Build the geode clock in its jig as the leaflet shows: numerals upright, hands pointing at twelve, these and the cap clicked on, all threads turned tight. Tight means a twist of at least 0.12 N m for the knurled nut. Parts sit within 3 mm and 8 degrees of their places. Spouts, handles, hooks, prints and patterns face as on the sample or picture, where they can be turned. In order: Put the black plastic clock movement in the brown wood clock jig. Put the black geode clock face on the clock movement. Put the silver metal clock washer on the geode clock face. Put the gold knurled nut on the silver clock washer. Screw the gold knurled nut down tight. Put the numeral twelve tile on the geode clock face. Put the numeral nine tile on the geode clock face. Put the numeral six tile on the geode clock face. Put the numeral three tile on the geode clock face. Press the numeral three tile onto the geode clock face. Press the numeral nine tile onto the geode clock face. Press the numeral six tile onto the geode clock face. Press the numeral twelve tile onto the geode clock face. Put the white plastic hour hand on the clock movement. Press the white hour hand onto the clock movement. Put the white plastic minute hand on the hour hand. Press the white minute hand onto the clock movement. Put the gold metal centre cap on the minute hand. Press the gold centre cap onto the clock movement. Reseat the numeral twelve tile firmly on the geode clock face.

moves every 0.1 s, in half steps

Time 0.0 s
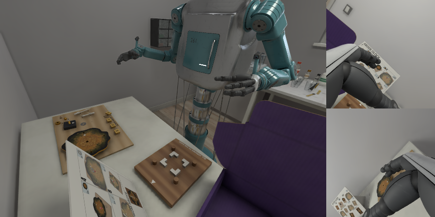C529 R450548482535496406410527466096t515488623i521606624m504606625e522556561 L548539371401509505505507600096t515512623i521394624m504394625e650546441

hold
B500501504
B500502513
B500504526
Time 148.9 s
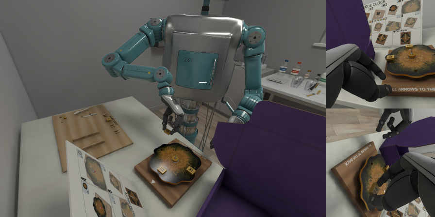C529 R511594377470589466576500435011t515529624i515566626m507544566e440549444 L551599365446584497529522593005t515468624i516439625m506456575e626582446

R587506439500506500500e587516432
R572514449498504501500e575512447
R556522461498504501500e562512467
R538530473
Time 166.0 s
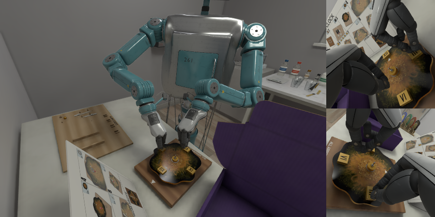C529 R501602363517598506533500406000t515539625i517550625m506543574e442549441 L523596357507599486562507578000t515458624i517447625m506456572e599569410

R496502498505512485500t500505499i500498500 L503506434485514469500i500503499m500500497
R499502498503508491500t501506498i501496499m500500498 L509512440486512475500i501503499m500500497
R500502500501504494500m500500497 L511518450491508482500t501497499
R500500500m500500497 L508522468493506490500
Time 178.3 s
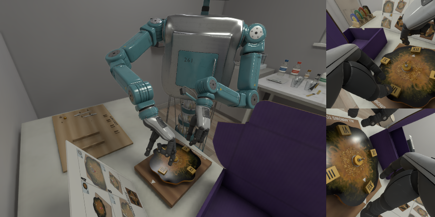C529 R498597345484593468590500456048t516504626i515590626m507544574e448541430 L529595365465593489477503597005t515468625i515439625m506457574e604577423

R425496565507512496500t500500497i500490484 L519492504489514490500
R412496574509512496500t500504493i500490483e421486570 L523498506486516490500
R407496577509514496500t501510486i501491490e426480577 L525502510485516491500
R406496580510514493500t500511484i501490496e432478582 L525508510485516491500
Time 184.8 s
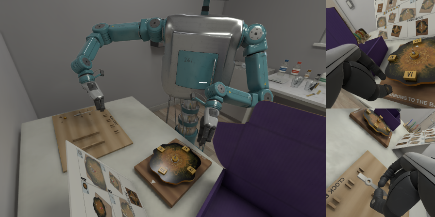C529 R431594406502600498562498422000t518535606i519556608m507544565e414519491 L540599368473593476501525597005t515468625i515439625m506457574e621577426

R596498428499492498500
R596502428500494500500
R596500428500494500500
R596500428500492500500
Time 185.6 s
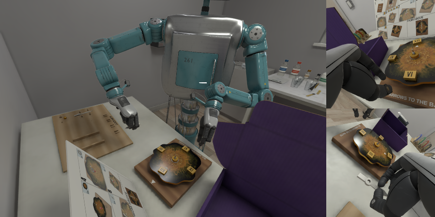C529 R472594375502600500571498429000t518535606i519556608m507544565e423534458 L540599368473593476501525597005t515468625i515439625m506457574e621577426

R595498426500492500500e557518411
R596500428499492498500e563516414
R595500429499492498500
R591500431500494500500
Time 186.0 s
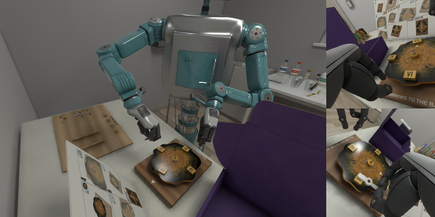C529 R493594360503600500575498434000t518535606i519556608m507544565e437537439 L540599368473593476501525597005t515468625i515439625m506457574e621577426

R586502435500494500500
R577506443498494501500
R562514453498494501500
R543522467
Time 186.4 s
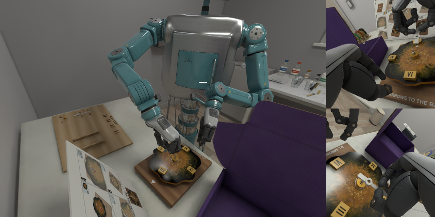C529 R508596349502600501578499437000t518535606i519556608m507544565e454539426 L540599368473593476501525597005t515468625i515439625m506457574e621577426

R527526480
R514526489
R505522497
R500514500
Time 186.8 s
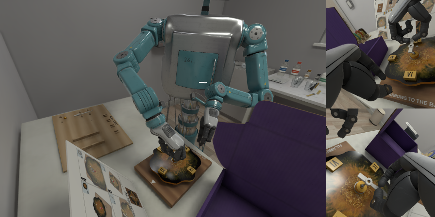C529 R511601347502600501578499437000t518535606i519556608m507544565e460541423 L540599368473593476501525597005t515468625i515439625m506457574e621577426

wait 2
R500500500
hold
R500500500502500499500
R499500498506500498500
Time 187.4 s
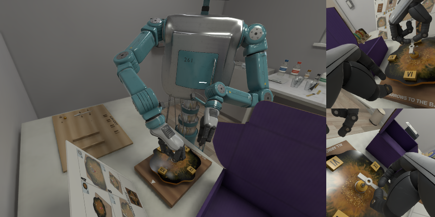C529 R511602347503600501578499437000t518535606i519556608m507544565e460541423 L540599368473593476501525597005t515468625i515439625m506457574e621577426

R499500498511500498500
R501500497514500496500
R502500499514500496500
R500500500512500497500
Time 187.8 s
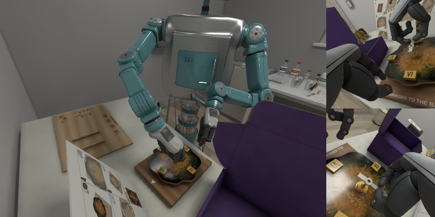C529 R511602347505599511578503437000t518535606i519556608m507544565e465540421 L540599367473593476501525597005t515468625i515439625m506457574e621577426

R500504500
R502508499
R500512500500502500500
R500514500
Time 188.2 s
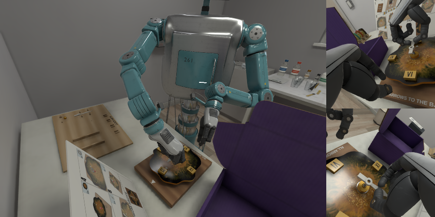C529 R511603347506599513577503436000t518535606i519556608m507544565e467540420 L540599368473593476501525597005t515468625i515439625m506457574e621577426

R500514500
R500510500
hold
R500502500
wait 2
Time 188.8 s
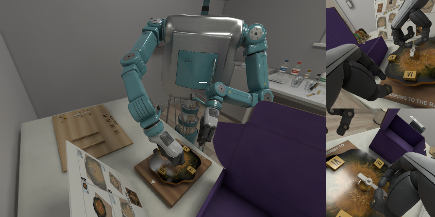C529 R511605347506599513577503436000t518535606i519556608m507544565e468541420 L540599368473593476501525597005t515468625i515439625m506457574e621577426

hold
R500500500502498499500
hold
R500502500
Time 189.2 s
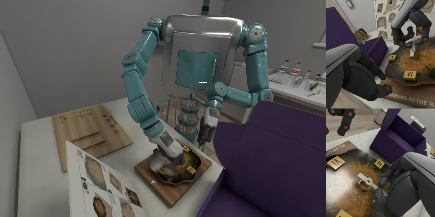C529 R511605347506599514578504437000t518535606i519556608m507544565e469541420 L540599368473593476501525597005t515468625i515439625m506457574e621577426

R500504500
R500504500
hold
R500502500
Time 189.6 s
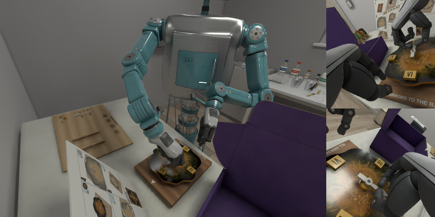C529 R511606347506599514578504437000t518535606i519556608m507544565e469541420 L540599368473593476501525597005t515468625i515439625m506457574e621577426

hold
hold
hold
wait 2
R500502500500502500500
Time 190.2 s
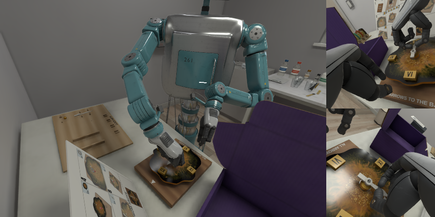C529 R511606347507599514578504437000t518535606i519556608m507544565e469542420 L540599368473593476501525597005t515468625i515439625m506457574e621577426

R500504500
R500504500
hold
hold
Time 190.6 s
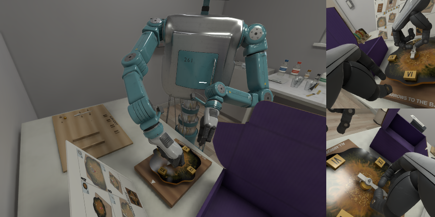C529 R511607347507599513577503436000t518535606i519556608m507544565e470542420 L540599368473593476501525597005t515468625i515439625m506457574e621577426

R500502500i500498499m500501500 Lt500497500i500502500
Rt500501500i500499500m500501500 Lt500494500i501504500
R500500500t500499500i500501500m500499500
Rt500498500m500499500 Lt500498500i500501500
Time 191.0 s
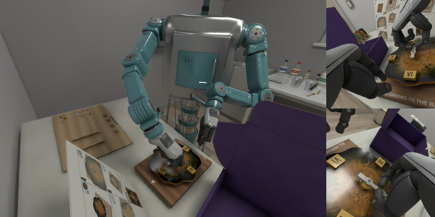C529 R511607347507599513577503436000t518535606i519556608m507544565e470542420 L540599368473593476501525597000t515463625i516442625m506457574e621577426

Rt500497500i500503500 Lt500494498i500506498m500500499
Rt500495500i499508500m500500504 Lt500498500i500501500m500499500
Rt500497500i499507500m500500506 Lt500493498i501506498m500500499
Rm500500506 Lt501490496i502509496m500500497
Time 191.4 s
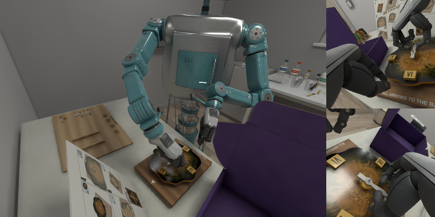C529 R511607347507599513577503436007t518530606i518562608m507543568e470542420 L540599368473593476501525597000t515460624i516445625m506456574e621577426

R500498500m500500505 Lt500502501i500499501m500500501
R500490500m499500504 L496498500500504500500t499500500i500499501m499500500
R500480500 L492494498502506499500t500499500m500500499
R500464500 L483490496505510497500t500502500i500499500m500500501
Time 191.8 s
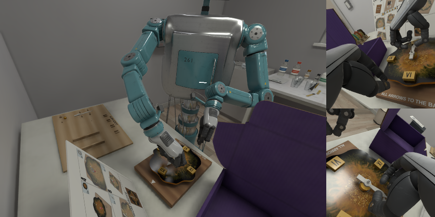C529 R511605347507599513577504436008t518530606i518564608m506543574e468541420 L539598367473594477503524597000t515459624i517445625m506456573e621576425

R498452501e472476497 L475488495507514493500t500503501
R497446502500502500500 L467486493509518492500
R490448507500508500500 L463486491511524491500i499500501
R478456517500518500500 L455488486513530487500
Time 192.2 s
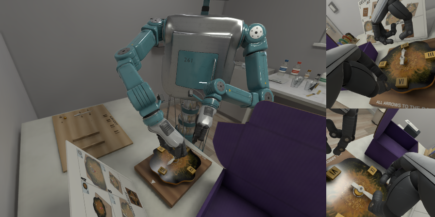C529 R510594347507599513575504434008t518530606i518564608m506543574e461537421 L533596366476596487517518597000t515462625i516444625m506457574e616573418

R462466527500528500500 L451490479514534484500
R445482540500540500500 L449494473514536481500
R431496552498552501500 L452498469513538480500
R423502562498560501500 L457500466511538481500
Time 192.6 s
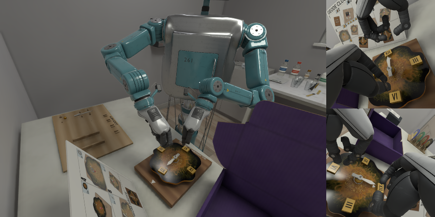C529 R499590355509599510554503416008t518530606i518564608m506543574e443535431 L523595361488599502544504590000t515462625i516444626m506457574e606565406

R421500566500566500500 L463504465510536482500
R418500565500568500500 L471508466507532481500
R415502564499568503500 L478510469506528484500
R416506566499568503500e457498570 L483512473504522488500
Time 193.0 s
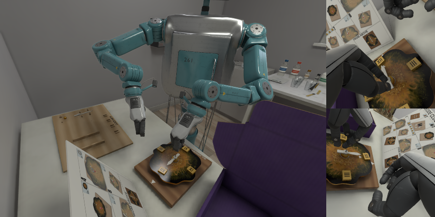C529 R481590369511599503507503400008t518530606i518564608m506543574e428535449 L516596355503599509564491577000t515462625i516444626m506457574e596556399

R418510565499568503500e465496563 L489510479502516492500
R415514564502568503500 L493508485500510493500
R415516564502568503500 L496506491500506496500
R415516564502568503500
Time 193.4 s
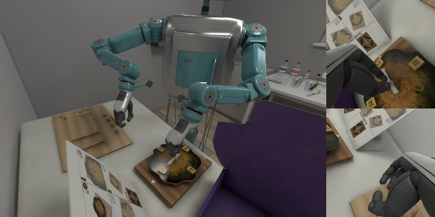C529 R463592383509600498458502409008t518530606i518564608m506543574e421535462 L515598351510599510570486570000t515462625i516444626m506457574e591553397

R416520566502568503500
R417520563502568503500
R417522563502568503500
R415524564504568502500e492492529
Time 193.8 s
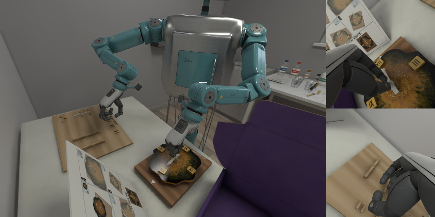C529 R445597396506600495420502441008t518530606i518564608m506543574e419534472 L515598351510599510570486570000t515462625i516444626m506457574e591553397

R415524564504568502500e494490523
R416524562504568502500
R417524563504568502500
R415522564504568502500
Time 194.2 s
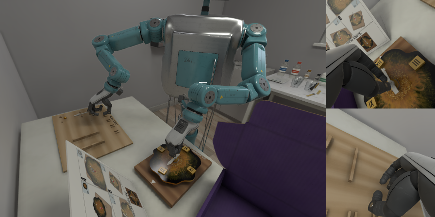C529 R426602410502600496401502487008t518530606i518564608m506543574e417532477 L515598351510599510570486570000t515462625i516444626m506457574e591553397

R415522564503568501500
R414520563503568501500
R416518562503566501500
R419518562506564501500
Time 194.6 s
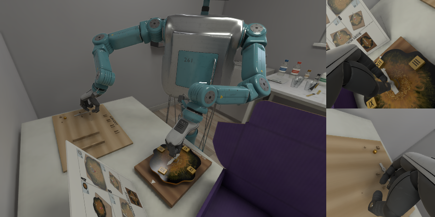C529 R408606424500600497407501537008t518530606i518564608m506543574e416531482 L515598351510599510570486570000t515462625i516444626m506457574e591553397

R424516556504560500500
R437512546503552501500
R450510537503540501500
R467506526502526499500
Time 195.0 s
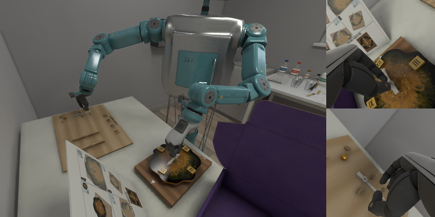C529 R394609434500600500428500570008t518530606i518564608m506543574e416531483 L515598351510599510570486570000t515462625i516444626m506457574e591553397

R479504516500516500500e498494497
R490502507
R496500500500502500500
R500500500
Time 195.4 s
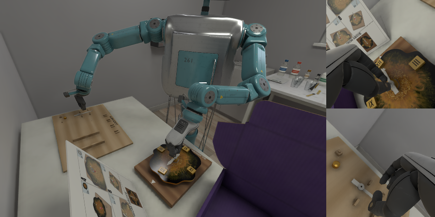C529 R391610437500600500434500575008t518530606i518564608m506543574e416530482 L515598351510599510570486570000t515462625i516444626m506457574e591553397

hold
hold
L499504498
L501510497
L500512500
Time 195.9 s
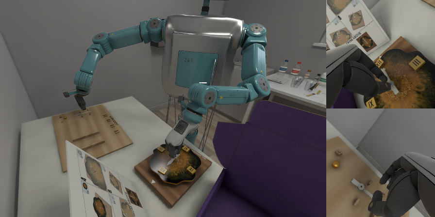C529 R391610437500600500434500575008t518530606i518564608m506543574e416530482 L515599351510599510570486570000t515462625i516444626m506457574e591553397

L500514500
L500512500
L500510500
L500510500
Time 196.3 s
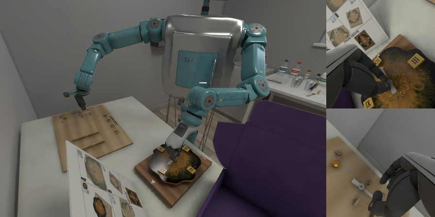C529 R391610437500600500434500575008t518530606i518564608m506543574e416530482 L515601351510599510570486570000t515462625i516445626m506457574e591554398

L501514502
L501518502502500499500
L504520502t501499499
Lt501498499i500498500
